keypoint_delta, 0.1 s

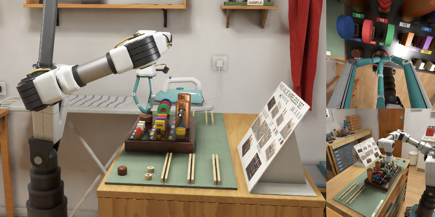R -67 419 1731, 0 100 0, -42 0 -91, 1, tips 0 -7 199, 6 4 200, -6 4 200. Base. Camera 527, 0 23 97, 100 -1 0

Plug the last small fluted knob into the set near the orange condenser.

R499483498498500496502500504t500500499i499500500m500500499 B500500500
